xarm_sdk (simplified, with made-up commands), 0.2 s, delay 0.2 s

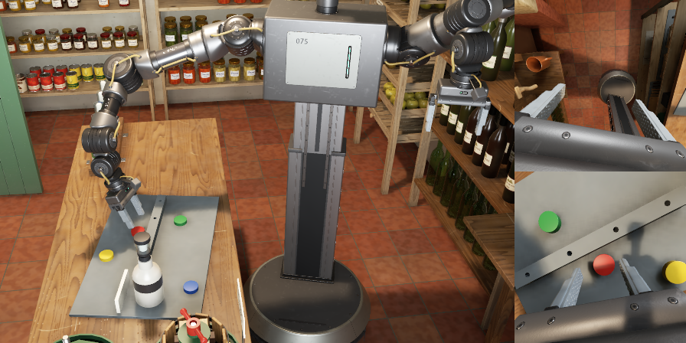R 380 -547 68, 4 35 -94, 99 -13 0, 61. L 431 343 504, 0 0 -100, 0 -100 0, 110. Base. Camera 1719 37 1187, -82 -12 -55, -15 99 1
right.set_servo_cartesian([379.9, -547.3, 68.1, -179.8, -20.4, 82.4])
right.set_gripper_position(469)
left.set_servo_cartesian([430.9, 343.4, 503.5, 180.0, 0.0, 0.0])
left.set_gripper_position(850)
base.move(0.0, 0.0, 0.0)

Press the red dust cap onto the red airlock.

right.set_servo_cartesian([384.4, -544.2, 63.7, -179.8, -20.0, 83.1])
left.set_servo_cartesian([429.9, 343.2, 503.8, 180.0, 0.0, 0.0])
